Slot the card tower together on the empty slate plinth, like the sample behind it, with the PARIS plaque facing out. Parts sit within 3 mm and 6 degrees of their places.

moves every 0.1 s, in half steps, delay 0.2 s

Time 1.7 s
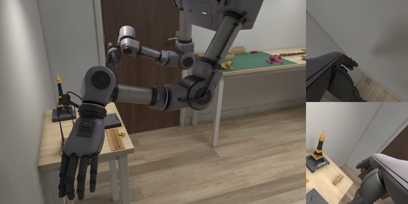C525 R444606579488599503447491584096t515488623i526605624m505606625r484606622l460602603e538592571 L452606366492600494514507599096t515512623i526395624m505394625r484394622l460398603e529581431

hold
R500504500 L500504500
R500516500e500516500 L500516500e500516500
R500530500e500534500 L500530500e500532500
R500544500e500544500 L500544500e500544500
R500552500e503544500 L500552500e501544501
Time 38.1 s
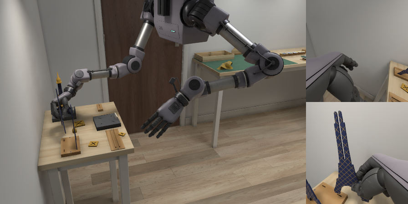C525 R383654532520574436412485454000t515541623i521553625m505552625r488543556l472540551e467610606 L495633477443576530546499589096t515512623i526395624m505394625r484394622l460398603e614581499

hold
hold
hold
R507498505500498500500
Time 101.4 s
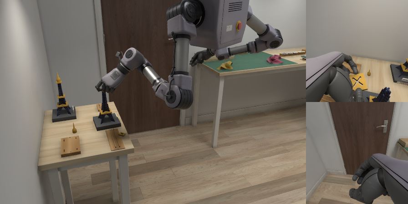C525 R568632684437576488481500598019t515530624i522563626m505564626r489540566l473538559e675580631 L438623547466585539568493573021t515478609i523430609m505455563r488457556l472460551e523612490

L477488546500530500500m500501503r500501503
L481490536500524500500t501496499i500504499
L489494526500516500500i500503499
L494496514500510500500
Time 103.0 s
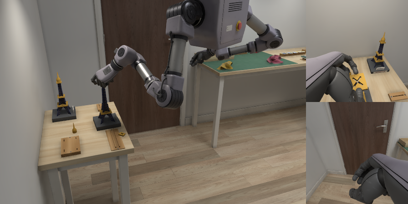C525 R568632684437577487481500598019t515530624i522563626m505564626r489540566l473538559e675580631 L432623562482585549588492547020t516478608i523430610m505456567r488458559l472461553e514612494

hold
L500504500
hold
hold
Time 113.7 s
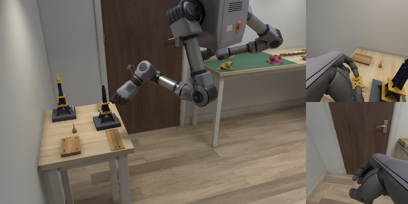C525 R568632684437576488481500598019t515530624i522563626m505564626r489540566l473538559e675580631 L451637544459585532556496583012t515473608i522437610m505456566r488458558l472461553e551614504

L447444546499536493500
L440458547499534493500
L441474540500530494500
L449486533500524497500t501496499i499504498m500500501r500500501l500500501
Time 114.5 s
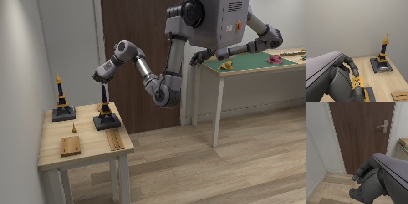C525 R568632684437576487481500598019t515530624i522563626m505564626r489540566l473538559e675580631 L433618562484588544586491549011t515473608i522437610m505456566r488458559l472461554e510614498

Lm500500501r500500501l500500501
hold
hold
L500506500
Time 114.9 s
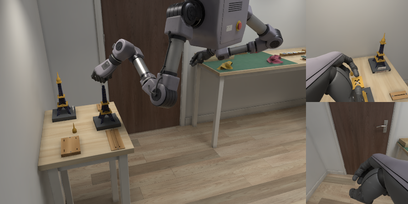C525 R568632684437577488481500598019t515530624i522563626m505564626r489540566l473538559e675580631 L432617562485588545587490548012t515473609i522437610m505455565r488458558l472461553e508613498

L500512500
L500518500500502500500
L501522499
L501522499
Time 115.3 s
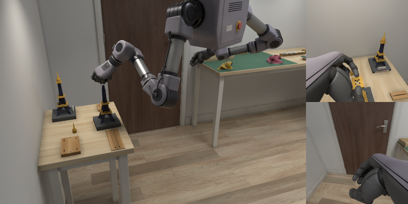C525 R568632684437577488481500598019t515530624i522563626m505564626r489540566l473538559e675580631 L432619562485588545587490548012t515473609i522437610m505456566r488458559l472461554e509613498

L500516500
L499512501
L500510500
L501508499
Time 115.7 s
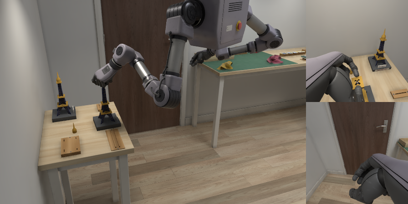C525 R568632684437577488481500598019t515530624i522563626m505564626r489540566l473538559e675580631 L432623562486588545588490547012t515473609i522437610m505456566r488458559l472461554e512613497

hold
L500502500
hold
hold
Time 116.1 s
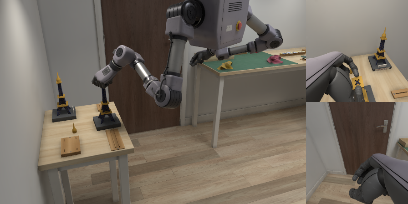C525 R568632684437576488481500598019t515530624i522563626m505564626r489540566l473538559e675580631 L432625562486588545588490547012t516473609i522437610m505456566r488458559l472461554e513614497

hold
L500504500
L500506500
L500510500
L500516500
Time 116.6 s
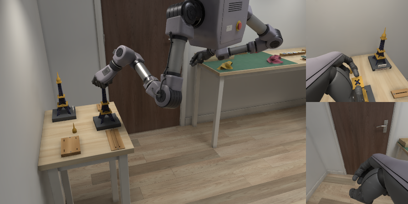C525 R568632684437576488481500598019t515530624i522563626m505564626r489540566l473538559e675580631 L432625562486588545588490547012t516473609i522437610m505456566r488458559l472461554e513614497

L500518500497502500500
L500516500
L499510501
hold
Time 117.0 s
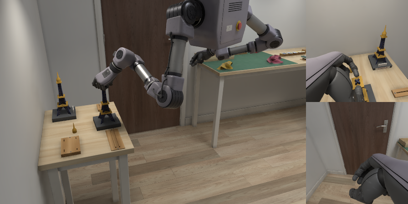C525 R568632684437577488481500598019t515530624i522563626m505564626r489540566l473538559e675580631 L432628562486589544588491546012t516473608i522437610m505456566r488458559l472461554e515614498

Lt500496499i500504498
Lt500495499l500500499
Li499505498m500500499r500500499
L500504500t500494498m500500498r500499498l500499498
Lt500495499
Lt500498500i500502500m500500501r500500501l500500501
L500502500t500501500i500499500
hold
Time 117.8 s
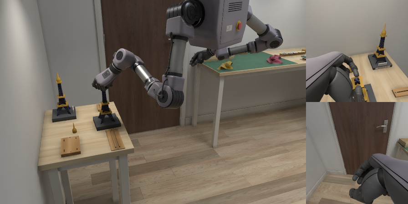C525 R568632684437576488481500598019t515530624i522563626m505564626r489540566l473538559e675580631 L432629562486589544588491546012t516473608i522437610m505456565r488457557l472460552e515615498

L500500500t500501500i500498500
Lt500502500i500498500
Lt500504500i500497500
Lt500503500i501495500m500501503r500501503l500501502
Lt500501500m500501505r500501505l500501504
L500498500m500500506r500501505l500501504
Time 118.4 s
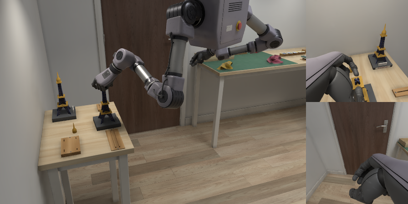C525 R568632684437576488481500598019t515530624i522563626m505564626r489540566l473538559e675580631 L432629562486589544588491546016t516476608i523435609m505456566r488458559l472460553e515615498

L500494497m500500505r500501504l500501504
L502488493
L505478487
L508468482r500500501
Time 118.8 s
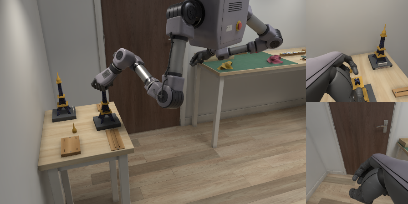C525 R568632684437577488481500598019t515530624i522563626m505564626r489540566l473538559e675580631 L432628562486589544588491546019t516477608i523431610m505456572r489459564l473462558e515614498

L510464475501502501500
L514470471501504501500
L521494470503510500500
L525522472503516500500
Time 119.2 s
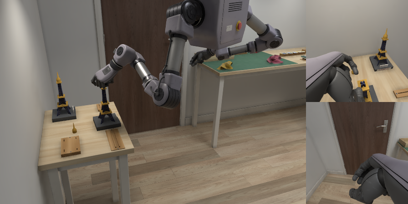C525 R568632684437576487481500598019t515530624i522563626m505564626r489540566l473538559e675580631 L433622559486588544588491546019t516477608i523431610m505457574r489460566l473462559e510608488

L526554469504522502500
L521580467507526502500
L513594458508530500500
L505598449508532500500
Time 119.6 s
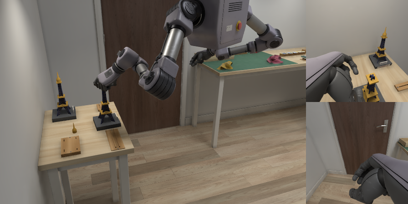C525 R568632684437576487480500598019t515530624i522563626m505564626r489540566l473538559e675580631 L438626552489588547593492536019t516477608i523431610m505457574r489460566l473462559e502584463

L497598443507534502500
L493596442507532502500
L482590444506528500500
L463572453503522500500
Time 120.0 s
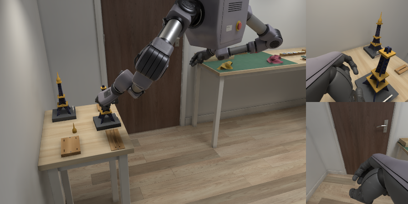C525 R567632684437576487481500598019t515530624i522563626m505564626r489540566l473538559e675580631 L440646542500585553599491513019t516477608i523431610m505457574r489460566l473462559e497566455

L448552469501514501500
L441532483501508501500
L432524491501504501500
L415518496
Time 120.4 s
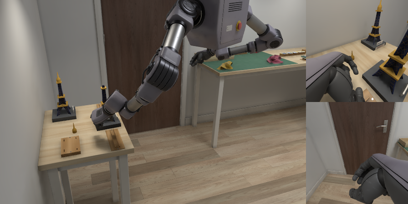C525 R568632684437577488481500598019t515530624i522563626m505564626r489540566l473538559e675580631 L433662532509583555600491496019t516477608i523431610m505457574r489460566l473462559e504577458

L401514501
L392510503
L397510502
L411508503497502500500
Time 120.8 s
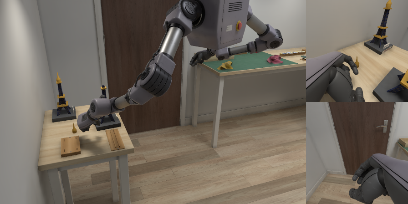C525 R568632684437577488481500598019t515530624i522563626m505564626r489540566l473538559e675580631 L416666531510582556600492494019t516477608i523431610m505457574r489460566l473462559e497585466

L428508501
L452506500
L473504500
L489502499
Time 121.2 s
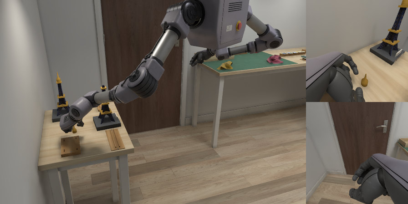C525 R568632684437576488481500598019t515530624i522563626m505564626r489540566l473538559e675580630 L396667532511582556599492493019t516477608i523431610m505457574r489460566l473462559e486591479

hold
hold
L500502500
L501508504
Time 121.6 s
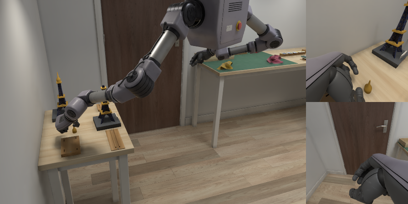C525 R568632684437576488481500598019t515530624i522563626m505564626r489540566l473538559e675580631 L392668532510583555599492493019t516477608i523431610m505457574r489460566l473462559e484592482

L502518511
L506534522
L507544531
L506544530
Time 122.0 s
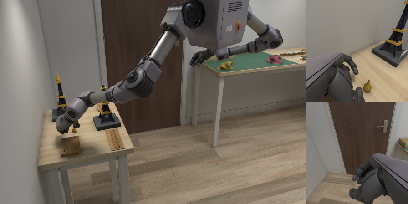C525 R568632684437577488481500598019t515530624i522563626m505564626r489540566l473538559e675580631 L392670533510583555599492494019t516477608i523431610m505457574r489460566l473462559e484594484

L505538523500498500500
L504522513
L501512507
L500504503
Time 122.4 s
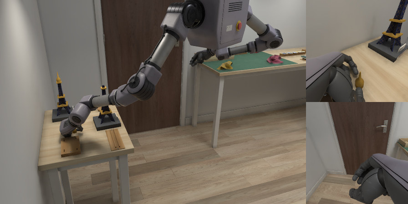C525 R568632684437577488481500598019t515530624i522563626m505564626r489540566l473538559e675580631 L394678539510583555599492494019t516477608i523431610m505457574r489460566l473462559e485601493

hold
hold
Lt500498500i500502500
Lt500495500i500505500
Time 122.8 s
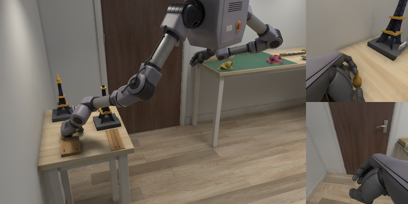C525 R568632684437576488481500598019t515530624i522563626m505564626r489540566l473538559e675580631 L394680540510583555599492494019t516477608i523431610m505457574r489460566l473462559e485602495

hold
Li500505500
Li500505500
Lt500499500i500505500
